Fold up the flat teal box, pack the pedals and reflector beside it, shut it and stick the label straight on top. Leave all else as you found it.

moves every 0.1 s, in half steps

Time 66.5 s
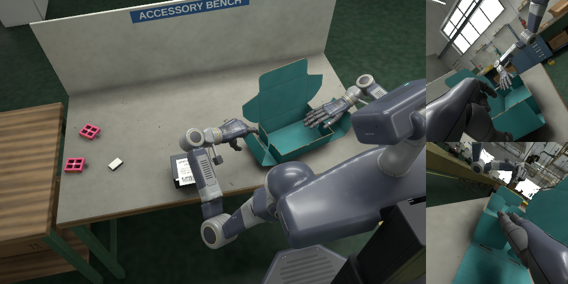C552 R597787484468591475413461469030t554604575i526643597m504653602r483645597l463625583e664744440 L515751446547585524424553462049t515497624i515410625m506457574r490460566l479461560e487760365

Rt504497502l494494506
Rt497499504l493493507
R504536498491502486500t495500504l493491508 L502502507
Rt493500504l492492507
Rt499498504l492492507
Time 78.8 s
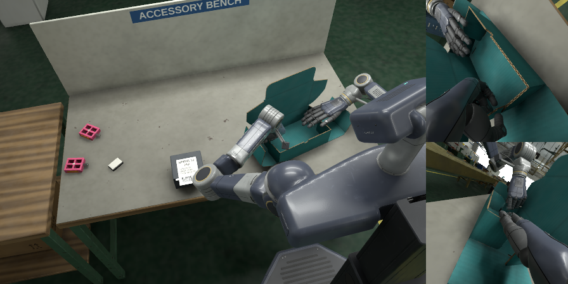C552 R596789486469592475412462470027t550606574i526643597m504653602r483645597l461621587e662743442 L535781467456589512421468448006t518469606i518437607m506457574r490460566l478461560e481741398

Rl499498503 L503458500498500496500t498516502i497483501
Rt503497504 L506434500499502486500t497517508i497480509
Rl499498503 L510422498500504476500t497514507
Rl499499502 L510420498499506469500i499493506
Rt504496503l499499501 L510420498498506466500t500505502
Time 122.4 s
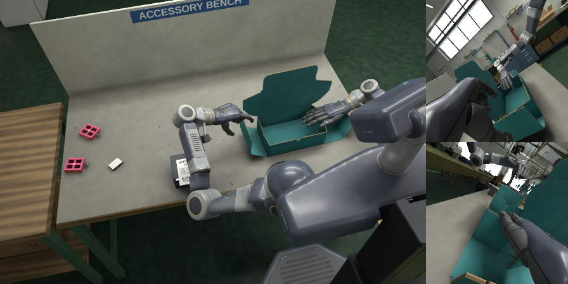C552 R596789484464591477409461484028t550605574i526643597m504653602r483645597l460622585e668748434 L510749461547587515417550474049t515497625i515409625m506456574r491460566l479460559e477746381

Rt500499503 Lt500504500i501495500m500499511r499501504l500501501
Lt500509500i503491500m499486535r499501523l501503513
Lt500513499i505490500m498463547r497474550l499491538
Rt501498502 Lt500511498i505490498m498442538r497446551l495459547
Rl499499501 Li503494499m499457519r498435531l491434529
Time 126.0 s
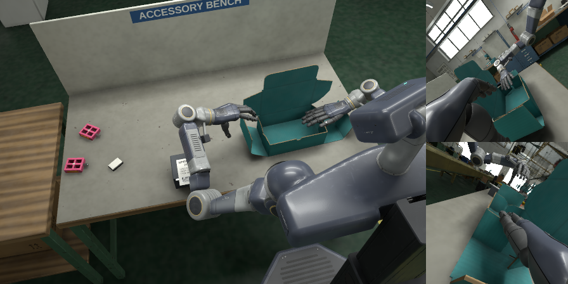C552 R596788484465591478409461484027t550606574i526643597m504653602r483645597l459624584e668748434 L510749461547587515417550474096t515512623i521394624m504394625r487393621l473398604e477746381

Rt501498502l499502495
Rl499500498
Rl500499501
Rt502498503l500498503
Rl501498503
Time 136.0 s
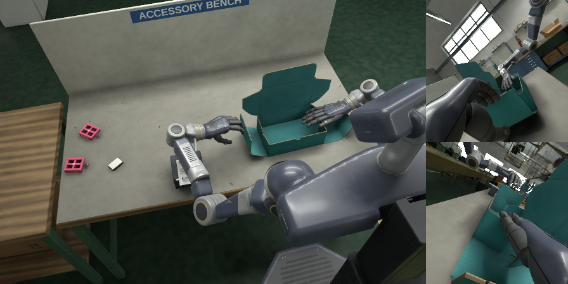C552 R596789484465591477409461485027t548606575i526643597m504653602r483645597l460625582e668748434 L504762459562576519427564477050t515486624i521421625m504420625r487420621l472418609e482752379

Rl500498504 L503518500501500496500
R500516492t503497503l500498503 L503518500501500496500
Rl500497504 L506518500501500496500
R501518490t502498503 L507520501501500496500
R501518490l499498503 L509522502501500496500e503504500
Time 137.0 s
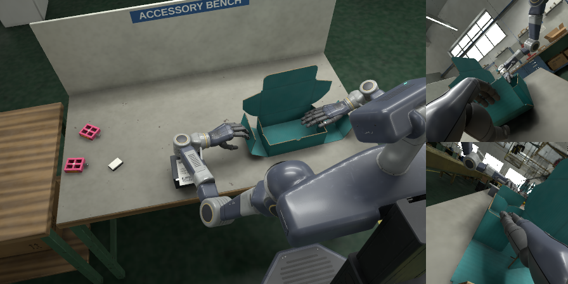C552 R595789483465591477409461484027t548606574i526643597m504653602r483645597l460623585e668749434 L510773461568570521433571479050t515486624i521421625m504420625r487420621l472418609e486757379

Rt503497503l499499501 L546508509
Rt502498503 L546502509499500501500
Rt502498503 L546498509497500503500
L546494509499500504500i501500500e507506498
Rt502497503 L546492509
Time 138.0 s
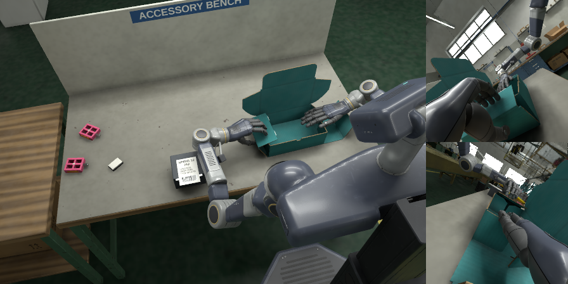C552 R595789483465591477409461485028t552605574i526643597m504653602r483645597l459623585e668749434 L526772465567572521432570479050t515486624i521421625m504420626r487420621l472418609e492761379

Rt501497504l500500501
Rt500498504l501500500 L500500500499500501500
Rt499498504l500499501 L507498501500500503500
Rl500498502 L527496506499500507500
Rl500499501 L547496511496502513500t500498500m500501500r500501500l500501500
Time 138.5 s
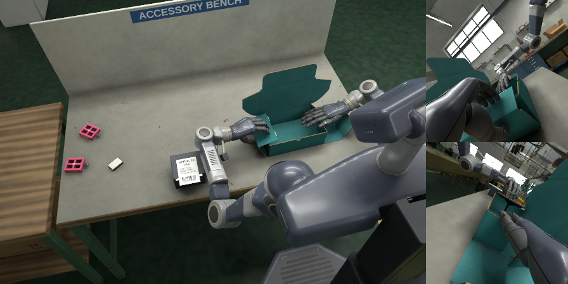C552 R595789483465591477409461485028t550606574i526643597m504653602r483645597l460623584e668749434 L530772466564574520429567478051t514486624i521421625m504420626r487420621l472418609e492761379

Rt500498503l500500501 L552500512494506522500t500499500i500501500
L544504511491510530500i501500500r500504500l500504500e482476529
Rl500499502 L529510507490512532500t501492499i500504500m500503499r500506500l500506500e476468532
Rl500497503 L517514502490512532500
L507518501490510526500m500503499
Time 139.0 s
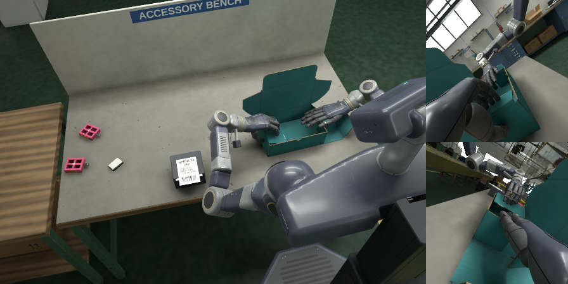C552 R595789483465591477409461485027t549606574i526643597m504653602r483645597l461623585e668748434 L537774467542590508412543481044t515482624i521423625m504423625r487426622l472424609e488755387

L503518500489508517500t500495500i500504500m500503500r500503500l500502500
Rl499498502 L501512499495504509500t500495500i500504500m500503500l500502500
Rl499499501 Li500504499r500503500l500503500
Lt500495500i500504500m500503500r500503500l500503500
Lr500503500l500503500
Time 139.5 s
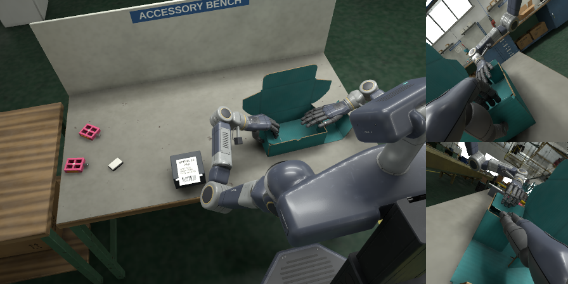C552 R595789483465591477409461485027t548606574i526643597m504653602r483645597l460622586e668748434 L537776467537593504409537482038t515479624i521427625m504426625r487429622l472428609e487753390

Lt500494500
Rl499500501 Lt500495499
Lm500501500
L503502500499500499500t500495499
Rl500499501 L500506500496502502500
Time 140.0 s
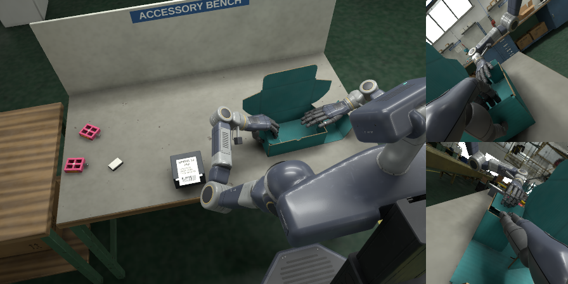C552 R595788483465591477409461484027t548606574i526643597m504653602r483645597l460623585e668748434 L537776467537593503409537482036t515478624i521428626m504427625r487430622l472429609e487752390

L500512500492502506500
L500514500489502506500t500494500i500504499m500503500l500502500
L497514500490502505500i500504499r500501500
L497514500490504505500t500494499i500504499r500502500l500502500
L497514500489504506500t500493498i500505499m500503499l500502500
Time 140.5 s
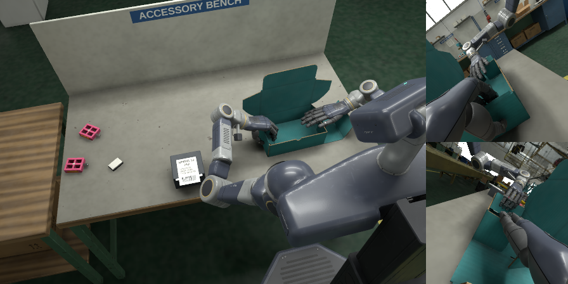C552 R595788483465591477409461485027t548606574i526643597m504653602r483645597l460623585e668748434 L536780467531595493406530482028t515473624i521431625m504430625r487431622l472431609e487750394

L496512502489504506500t500493498i500505499m500504499l501502500
L497512500489502506500t500494499i500505499r500502500
Rl500498502 L497512500489502506500t500495499i500506499
L497512500490504505500t500494499i500506499m500502500l500501500
L499512501490504505500t500493499i500508499m500504500r500502499
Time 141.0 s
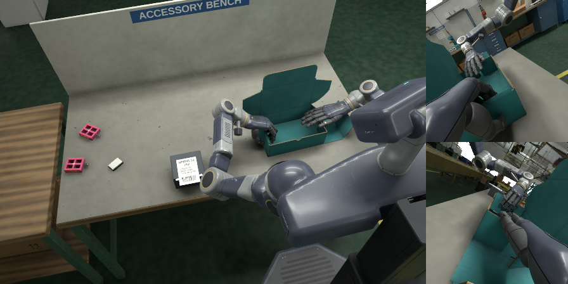C552 R596789483465591477409461485027t548606574i526643597m504653602r483645597l460622586e668748434 L535781467526595483404523482020t515468622i521433624m504433624r487433622l473433609e487746399

Rt502498502 L496512502490502505500t500492499r500503499l500502500
L496514502490502505500t499492498i500509498m500505499
L497514500490502505500t499490498i500510498m500505499l500502500
Lt499490497i499511497m500506498l500502500
Rt502498503 Lt499489497i499511497r500502500
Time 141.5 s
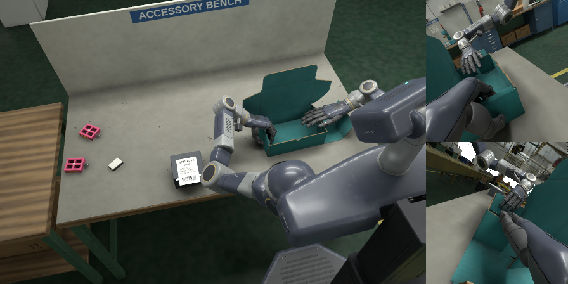C552 R596789483465591477409461485027t548606574i526643597m504653602r483645597l460622585e668748434 L534782467523594476403519482015t516466622i521436624m504436624r487435621l473435609e488744403

Lt499488496i499511497m500505498r500501500l500502500
Lt499487496i500511497r500501500
Rl499500501
Lt499486495i500512496m501506498r500502500
Lt499485495i499513496
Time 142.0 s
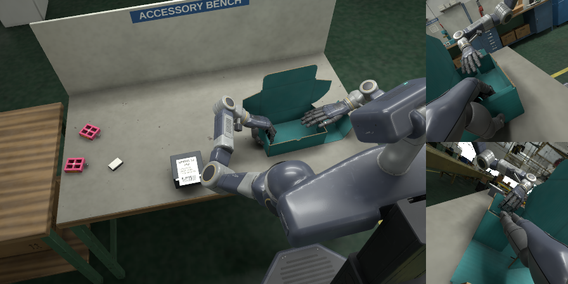C552 R595788483465591477409461484027t548606574i526643597m504653602r483645597l460624584e668748434 L534782467523594476403519482012t515464622i522437624m504437624r487437621l472437609e488744403

Lt499484494i499514495m501507498
Rl500497503 Lt500483494r500503499
Lt500482493i499515495m500507498l500501500
Lt500481493
Rl499500500
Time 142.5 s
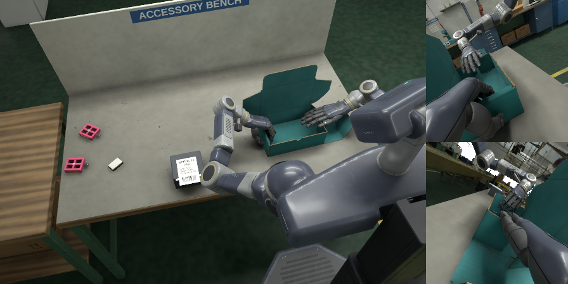C552 R595789483465591477409461484027t548606574i526643597m504653602r483645597l460622586e668748434 L534782467523594476403519482010t516463622i521438624m504438624r487439621l472438609e488744403

Lt500479492i499515494m500507497r501502500
Rl499500499
Lt500478491i499517494r501503499
Rl500499500 L501510501t499481493i499515495r500503499
R501516493l500499501 Lt499485495i500513496m500505498
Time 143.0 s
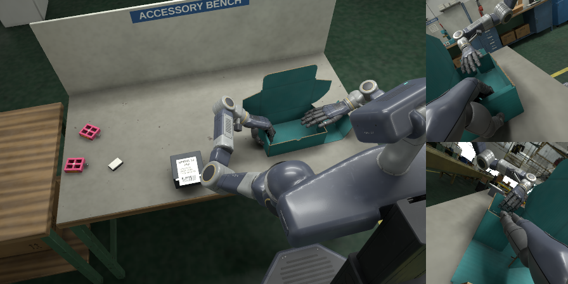C552 R595789483465591477409461485027t548606574i526643597m504653602r483645597l460622585e668748434 L534782467523594476403519482008t515462622i521439624m504439624r488440621l472438609e488744403

L503510500t498488496i500511496r500501500
L503512500t498490497m500504499
R500514494l500499501 Lt498491497i499510497m500503499
Lt497492498i499509497
L503514500t497492498
Rl500500501 Lt497493498i499508497
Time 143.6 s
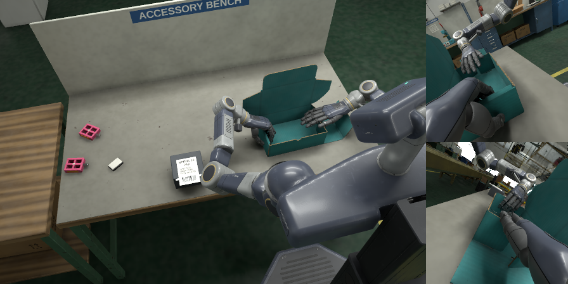C552 R595789483465591477409461485027t548606574i526643597m504653602r483645597l460622585e668748434 L534782467523594476403519482009t515464623i521439624m504440623r488440621l472438609e488744403

Rt502497504 L501514499m500502499
L500516500
Rl500500501 L500526500i500506498
Rt502498503 L501534499
L501534499
Rl500498502 L501532499
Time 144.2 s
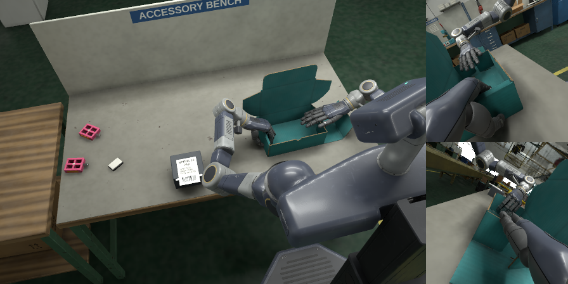C552 R595788483465591477409461485027t549606575i526643597m504653602r483645597l460624584e668748434 L534786467523595477403519483010t514464623i521439624m504440623r488440621l472438609e489745402

Rt502498502l500497503 L501534499497500500500t502489496i500505499m500501500
L500538497e504504501
R501516496t503497502l499500500 L500538497493498502500
L500536494
Rt503498502l499501499 L498534493489496501500
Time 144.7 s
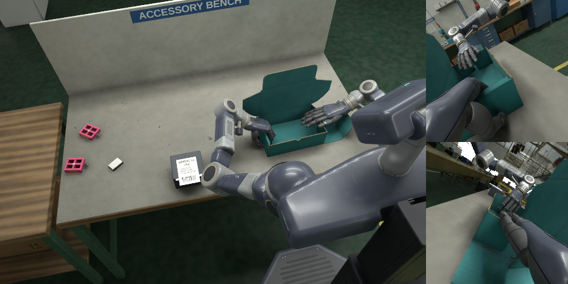C552 R595788483465591477409461485028t548606574i526643597m504653602r483645597l460623585e667748434 L533787468520596480403517485006t518462622i521442623m504441623r488440621l471439609e488744402

L498532493486496501500
L495532493486496501500
Rl500499501 L495532493486496501500
L495536493486496501500t499490497i499504499m500501500l501501500
L495540493
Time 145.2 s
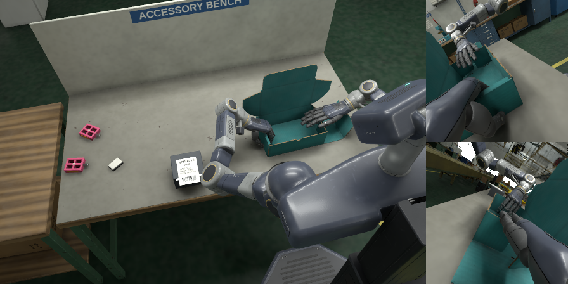C552 R595788483465591477409461485027t549606574i526643597m504653602r483645597l460624584e668748434 L533787467516597480402513484005t518461621i521441624m504441623r488440621l471439609e488744403

L497544492
L497546492
Rl501499501
L498538493t499494498i500504499
L498524493484496494500t500498500i500501500l501500500
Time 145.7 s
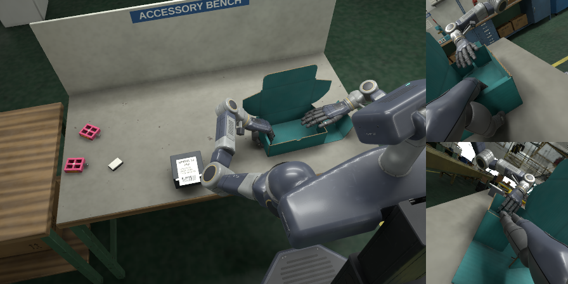C552 R596788483465591476409461485027t548606574i526643597m504653602r483645597l460623585e667748434 L533787468516597481402513484005t518461621i520441624m504441623r488440621l471440609e488744402

L501508493485496489500t500501500i500499500m500499500r500499500l500499500
L503490494487498488500t500502500i500498500m500497500r500497500l500497500
Rt501498503 L504478496490498488500
Rl499499501 L503480497
L501488496
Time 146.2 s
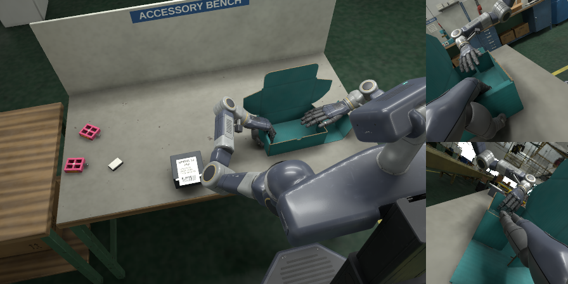C552 R595789483465591477409461485027t549606574i526643597m504653602r483645597l461623585e668749434 L534784467522595476403519483013t518465622i520437625m504438624r488438621l470437609e488744403

Lt501497499
Rl499499502 Lm500501500
Lt501497499i500502499
Rl499499501 Lt501496499
Rl500497503
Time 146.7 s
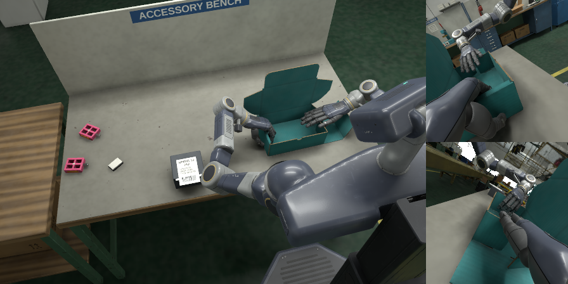C552 R595788483465591477409461484028t549606574i526643597m504653602r483645597l460623586e668749434 L534783467523594476403519483011t518465622i520438624m504438624r488437621l470437609e488744403

Rl499499501 Lt501496498
Rl499500499 Li500502499
Rl499502497 Lt501496498
Rl499501497 Lt497507503i500496501m500502502r499503501l502507500
Rl499501497 Lt497508503
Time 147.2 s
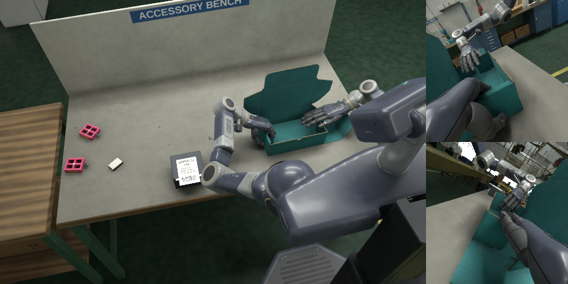C552 R595788483465591477409461484028t549606574i526643597m504653602r483645597l460621588e668749434 L534783467523594476403519483015t517467623i521436624m504438625r487439621l471440610e488744403

Rl500502496 L500502500m500498501l502505500
Rl500502496 Lt499496499i500501500m500499499l501497500
Rl500502496 Lt501485496i500507498m500503498r500501500l501497499
Rl499502495 Lt502480494i500510497m500505498
Rt501499502l499502495 Li500508498r501503499l500500499
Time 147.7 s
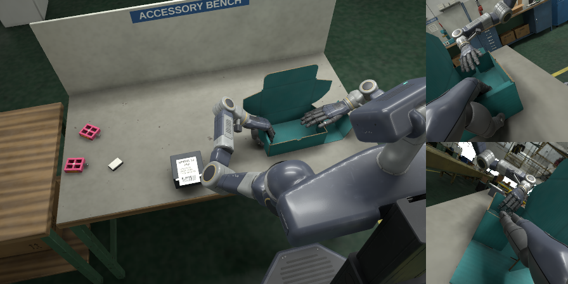C552 R595788483465591477409461484028t549606574i526643597m504653602r483645597l460623586e668749434 L533784467523594476403519482007t516462622i521440623m504441624r487441622l473439609e488744403

Rl499502494 Lt501488496r501503499
Rl499500498 Lm500502500
Rt501498502l499501496 Li500505499
Rl499503493 L506500500t501489496m501503499
Rl499504493 Lt501488496
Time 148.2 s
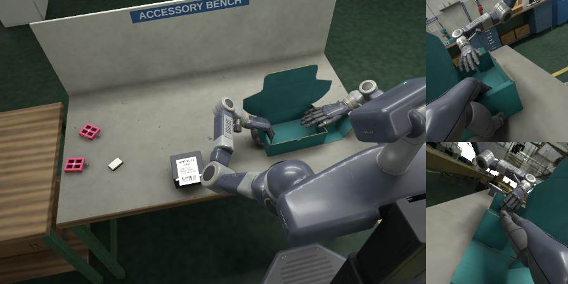C552 R595789483465591476409461485027t550606573i526643597m504653602r483645597l459625580e668749434 L533784467523594476403519482005t516462622i521441624m504442624r488443621l472440608e488744403

Rt502497504l500501499 Li500505499
Rt501498504l501498506
Rt500498504l501496508 Lt501487496
L507500498m500503499
Rt500497504l501497505 Li499505498
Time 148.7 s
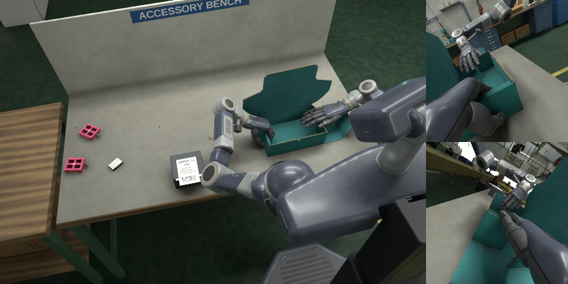C552 R595789483465591476409461485027t550606574i526643597m504653602r483645597l460624583e668748434 L533784467523594476403519482005t516462623i521441624m505443624r488443621l472440608e488744403

Rl500498502 L506502500
Rl501498503 L506506500t501486495i500506498
Rt500498503l500498502 L506514500m500503499
Rt500499503l500499502 L506516500
Lt500487495
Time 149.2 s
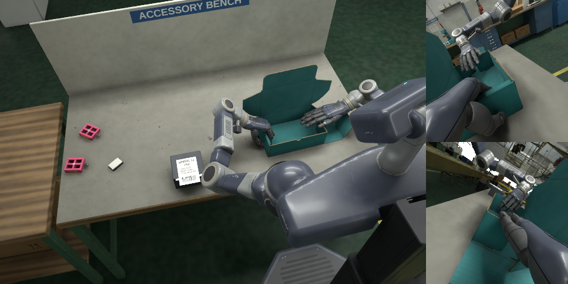C552 R595788483465591477409461484028t549605575i526643597m504653602r483645597l460622587e668748434 L533785467523594476403519482004t517461623i521441624m505443624r488443621l472440608e488745403

Rt501499502
Rt501498502l500500499
Lr500501500
Rt500498502 L507518498
Rt500499503l499500499 L507526498e503502500
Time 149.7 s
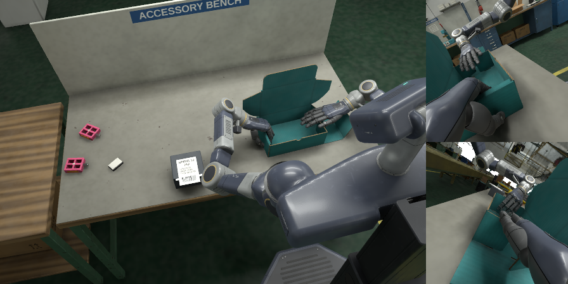C552 R595789483465591476409461485027t549606574i526643597m504653602r483645597l460622585e668748434 L533785467523594476403519483004t517461622i521441624m505443624r488443621l472440608e488745403

Rt500499503l500499500 L507532498
Rt500499503l499500500 L507538498
Rt501498503l500501499 L506540497t499494498i500503499m500502499
Rl500502498 L504538496494498503500t499500500i500501500m500500501r500499500
Rl500501499 L504536496490498505500t499500500i500499500m500499500
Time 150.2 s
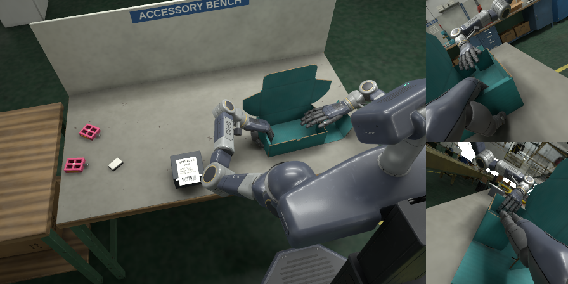C552 R595789483465591476409461485027t549606574i526643597m504653602r483645597l460623583e667748434 L533787468522595480403519483006t519463623i522441624m504442625r488443621l471440608e488745402

Rt502497503 L501534493489498506500
L500532492487500505500
Rt504496503 L498530493486500503500i500501500
L497530492485500505500i500501500
Rl500499501 L498534490t498498499m500501500
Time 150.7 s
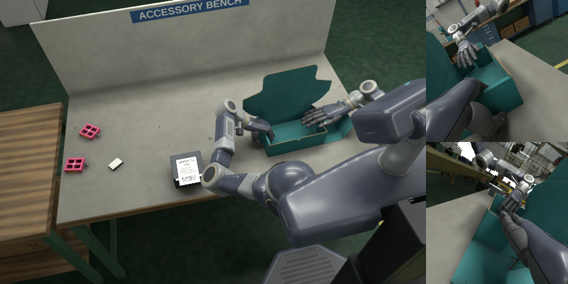C552 R595789483465591476409461485027t548606574i526643597m504653602r483645597l460624583e667748434 L533787468518596481403515483007t519462623i522440625m504441624r488442621l471440608e488745402

Rl500499502 L498538490
Rt503498503 L498542490t498498499i500502499r500501500l501499500
Rl500499502 L498544490
Rt501498503l500497504 Lt499497499
Rt501498503 Lm500501499
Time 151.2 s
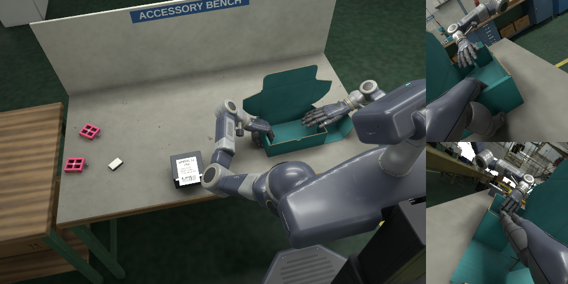C552 R596788483465591477409461485028t549605575i526643597m504653602r483645597l460623586e667748434 L533788468518597483403515483006t518462622i522440624m504442625r488443621l470440608e488745402

Rl500498502 Lt498497499
Rl500499501 Lm500502499
R500514497l500499501 L498532490482500499500t498501500i499497500m500496500r500495500l502495500
R498512496t501498502 L501514490481500497500t498502500i499496500r500494500
R498510496t502498502 L505496491483500492500t499503500i499496500m500496500r500495500l502496500
R497508494 L507480493487500491500i500499500r500499500
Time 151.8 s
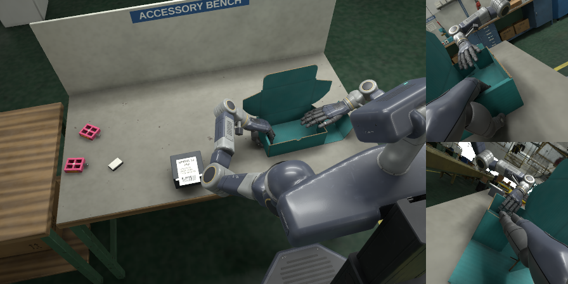C552 R595788483465591477409461485028t550605575i526643597m504653602r483645597l460621587e668749434 L533786467521595479403517483013t516465622i521436624m504438624r488437621l472435608e488745402

R498506493t501499502 L505476494491500492500t501501500i501501500
Rl500500499 L504484496
Rt500500501 L503494497t501500500
Rl500501499 Lt501499500m500501500
Rt502499500 Lt502499500
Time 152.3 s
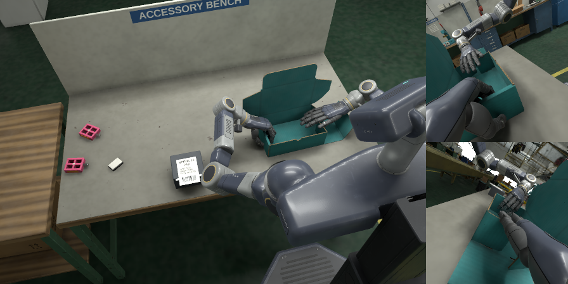C552 R595788483466591477409462485028t550605575i526643597m504653602r483645597l461622586e668749433 L534783467523594476403519482014t517467623i522438624m504437624r488438621l472435608e488745402

Rt503498501
Rl499500499
R500498494t502499501e506494503 L501482499501498501500t501500499i500499500m500499500r500499500l500499500e490490502
R500482494 L501448499502498504500
R508466497503504494500t501500500l500501500 L501428496506492511500
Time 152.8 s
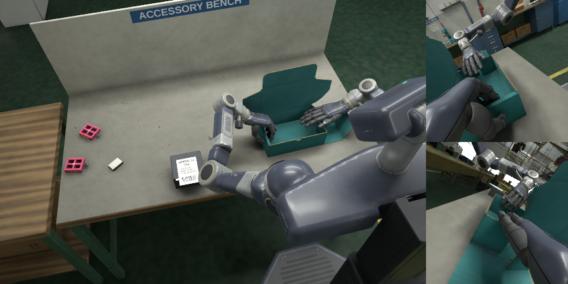C552 R595786483467591477409463485029t552604576i526643597m504653602r483645597l460622585e669748434 L534776467521595477403517481014t518467622i522437624m504437624r488437621l472434608e486742402

R525458499508508488500t503500499 L503430494511484518500t499500500
R541458502511512483500 L508442497512478522500
R553460505513514477500 L518454501511476524500
R557462509513514474500t501500500e543466491 L529470507508474524500t499503502i500498501m500497501r500496500l500498500e489478506
R553466510511516473500t501500500e539462495 L540486512504472522500t498505502l500497501e496478516
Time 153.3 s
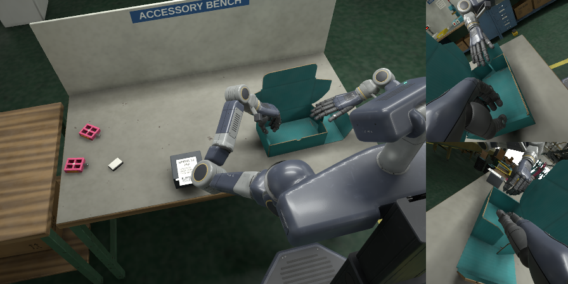C552 R608775485484598490402483493029t556604575i526643597m504653602r483645597l460623585e679742431 L538764468504599489408499461017t517468623i522436625m504436625r488435621l472433609e481738400

R549470512510516471500t501500500e533462500 L546494515502470521500i499497501m500497501
R546472512507516471500t498501500e526460504 L549498515501470520500t498503500
R543474512506514470500t499500500 L547502516501470520500t499502500
R539478511503514470500t498501500 L543510515502472518500
R537480512503516470500t500500499 L532532510501478514500
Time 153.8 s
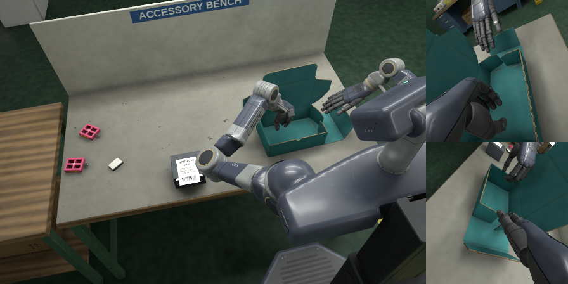C552 R621769489511599496401511508029t555604575i526643597m504653602r483645597l460623585e686731432 L550765473488599489423484438024t515472624i521434625m504434625r488433621l472431609e484732409

R537480512503516470500t501500500 L519564503500488508500
R529484510502512477500 L507582501
R513490504502506489500 L500582497e506536481
L497570497e505528483
L500552497e506522487
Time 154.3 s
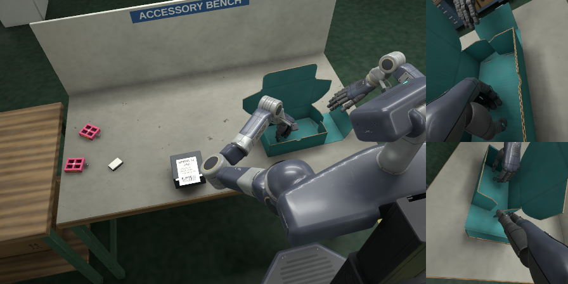C552 R627766491524597497404524516029t556604574i526643597m504653602r483645597l460623585e688725434 L551785474486598488426482436024t515473624i521434625m504434625r488433621l472431609e488740406

L500538497e505516491
L500530497
L496528496
Li500495502m499497501
Li501493503m499495502
